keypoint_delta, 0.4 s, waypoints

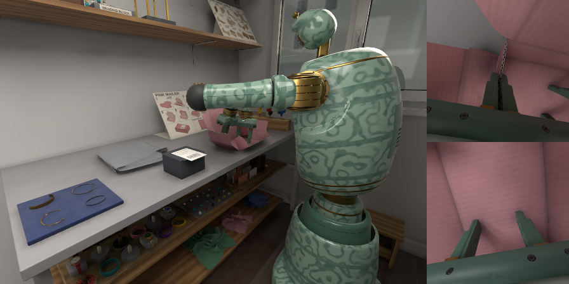R 159 322 1055, -10 99 -12, -78 0 63, 57. L 47 277 981, -21 96 20, 66 -1 75, 3. Base. Camera 338, -1 30 95, 100 2 0

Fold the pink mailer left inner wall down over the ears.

R501511501503499497497499504 L509522492496496509490496502 B500500500
